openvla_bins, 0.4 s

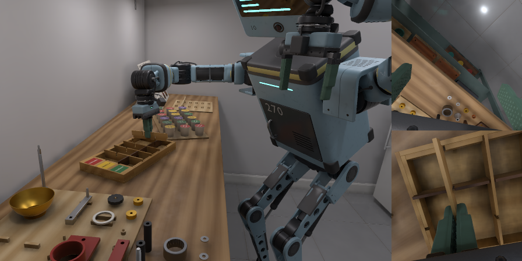R -182 14 1058, 5 96 27, -41 27 -87, 3. L 244 -94 621, -5 95 31, 45 30 -84, 110. Base. Camera 421, 5 -95 -31

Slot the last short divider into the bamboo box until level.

128 140 132 128 128 128 0 128 128 128 128 128 128 255 128 128 128
